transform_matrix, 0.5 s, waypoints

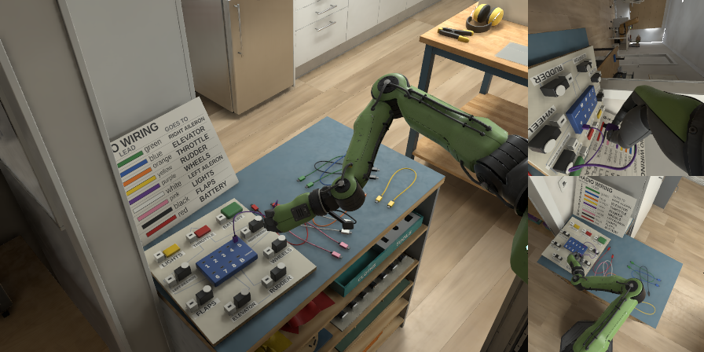R 468 -476 1035, 28 -76 -59, 96 28 9, 2, tips 17 34 124, 16 57 125, 7 45 63, -11 44 55. Base. Camera 824 313 1941, -30 -69 -66, -90 44 -4
matrix: -0.095 0.957 0.276 0.468 0.590 0.277 -0.758 -0.476 -0.802 0.091 -0.591 1.035; gripper: 0.002; thumb: 0.017 0.034 0.124; index: 0.016 0.057 0.125; middle: 0.007 0.045 0.063; ring: -0.011 0.044 0.055
base: 0.000 0.000 0.000

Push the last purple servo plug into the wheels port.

matrix: -0.109 0.947 0.302 0.467 0.583 0.307 -0.752 -0.456 -0.805 0.094 -0.586 1.023; gripper: 0.000; thumb: 0.017 0.047 0.120; index: 0.018 0.045 0.120
